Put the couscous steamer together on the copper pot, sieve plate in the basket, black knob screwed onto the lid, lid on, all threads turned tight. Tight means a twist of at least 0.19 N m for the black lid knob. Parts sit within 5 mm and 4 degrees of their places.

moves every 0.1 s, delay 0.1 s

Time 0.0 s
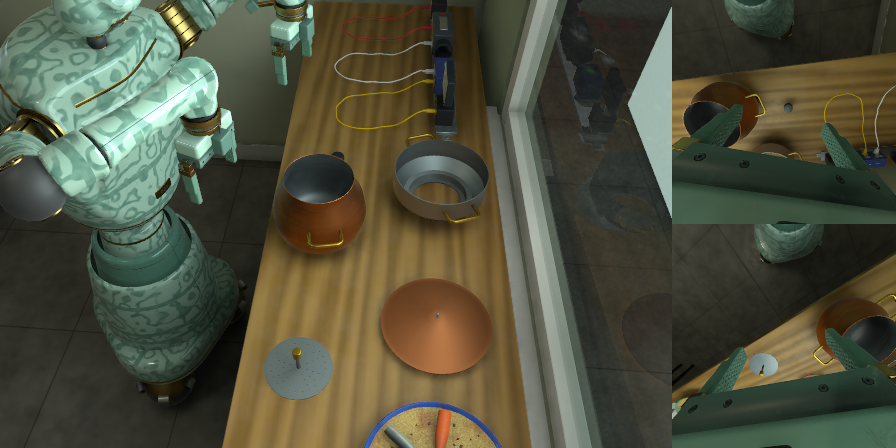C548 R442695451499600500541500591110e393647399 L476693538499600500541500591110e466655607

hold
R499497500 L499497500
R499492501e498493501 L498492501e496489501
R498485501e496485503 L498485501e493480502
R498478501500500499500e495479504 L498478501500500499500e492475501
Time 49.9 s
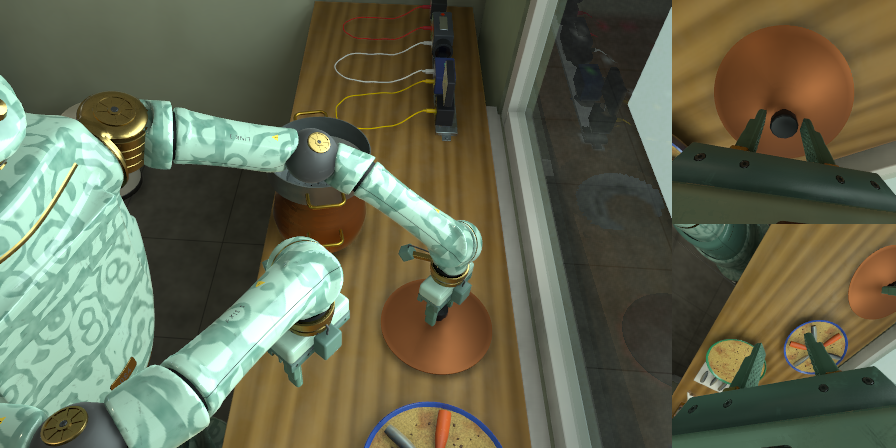C548 R491694355500600499567500574055e445631300 L551754416499600500559500581048e489669440

L500499500499447500500
L500499500499447500500
L499500500500447501500
L499499500500448501500
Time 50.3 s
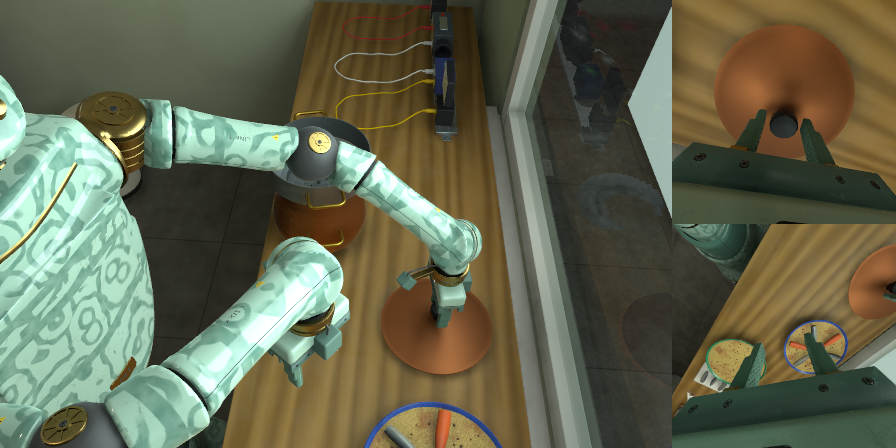C548 R491694355500600499567500574055e445631300 L551754416499600499482500598048e490668440

L499499500500447500500e502495499
L500500500500447500500
L500499499500447500500
L499500500500447500500
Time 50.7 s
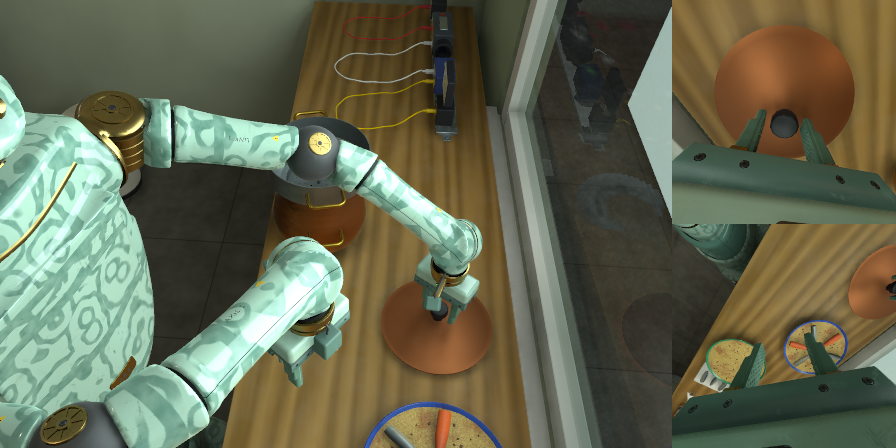C548 R491694355500600499567500574055e445631300 L551754416499600499416500555048e490666439

L500499501500446500500e502494500
L499499500500446500500
L500499499500451500500
L500500500500469500500
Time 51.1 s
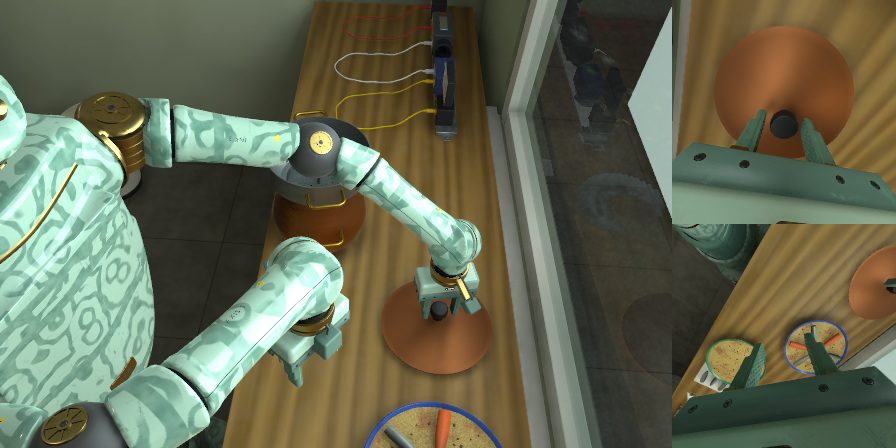C548 R491694355500600499567500574055e445631300 L551754416500600499403499477048e491664438

hold
hold
L499499501500500500460
L499499501500500500460
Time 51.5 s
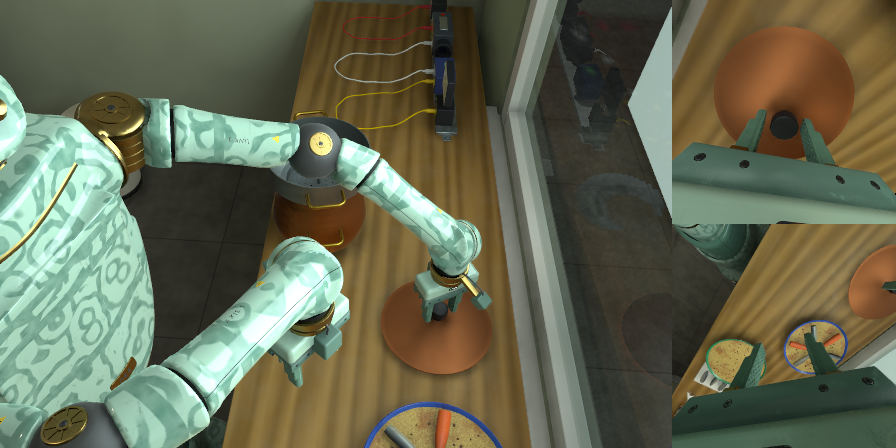C548 R491694355500600499567500574055e445631300 L551754416500600499408499460048e491664438

L500499500500500500460
L500499500500500500490
L499499500500504500490
L499500500500523500490
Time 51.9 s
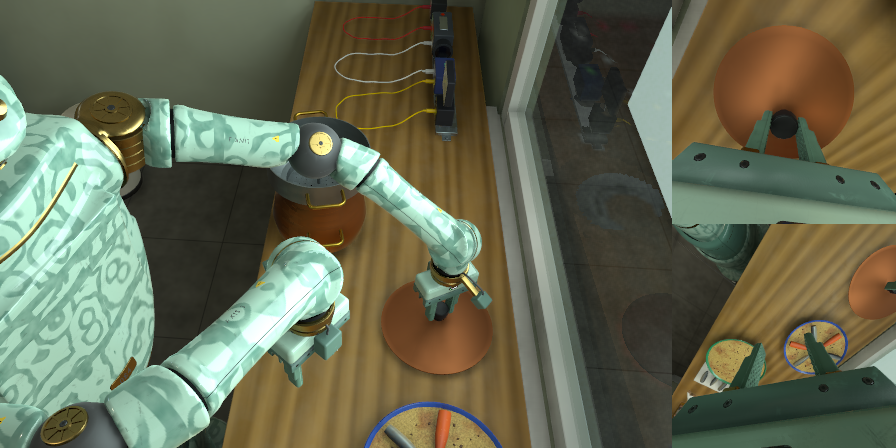C548 R491694355500600499567500574055e445631300 L551754416500600499408499460033e491664438

L499501500500543500500
L499502500500551500500
L499503500500552500500e499504498
L499503500500553500500
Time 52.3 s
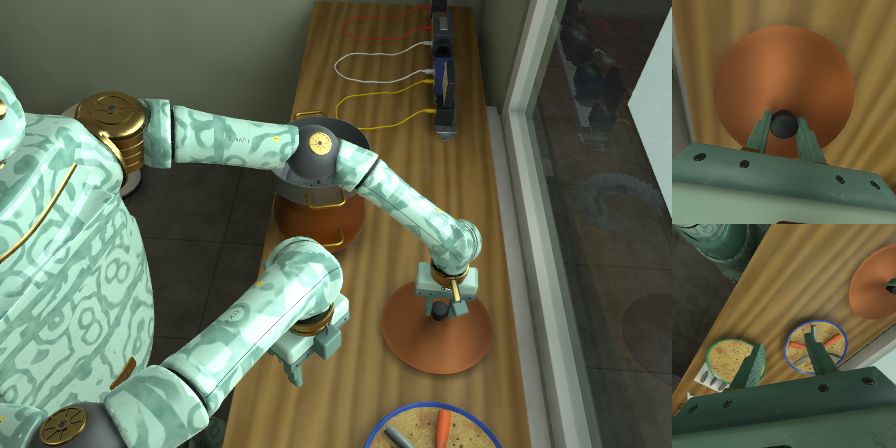C548 R491694355500600499567500574055e445631300 L551754416499600499403499523033e490666439

L499504500500553500500
L499504500500554500500
L499504500500554500500
L499504501500554500500e499503499
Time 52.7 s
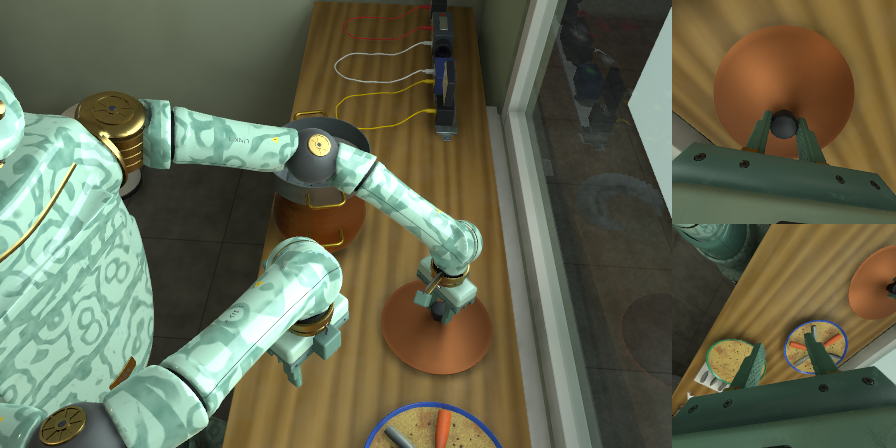C548 R491694355500600499567500574055e445631300 L551754416499600500450500586033e490668438

L499504501500554500500e499502499
L499504501500554500500e499504500
L499504500499553500500e499505501
L499504500499553500500e498505501
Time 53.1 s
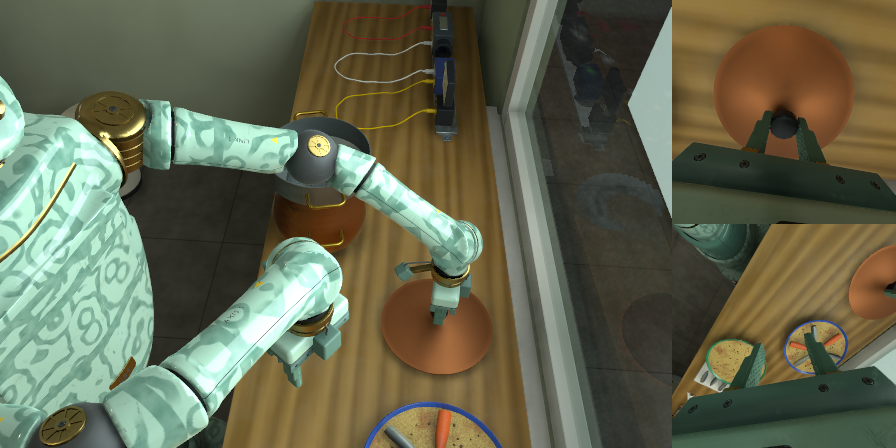C548 R491694355500600499567500574055e445631300 L551754416499600500528500596033e490668438

L499504500499554500500e498504501
L499504500499554500500e498504501
L499504500499554500500e498505501
L499504500499553500500e498505501
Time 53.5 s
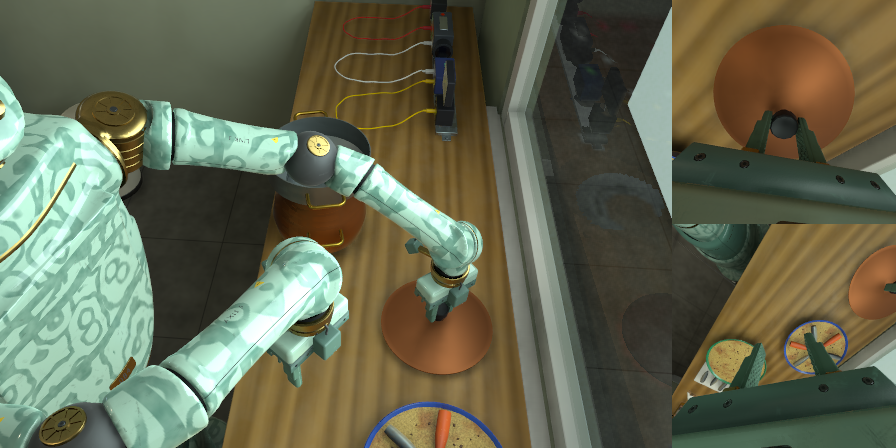C548 R491694355500600499567500574055e445631300 L551754416499600500589501545033e490669439

L499504500499554500500e498504501
L499505500499554500500e499504501
L499505500499553500500e498504501
L499505500500554500500
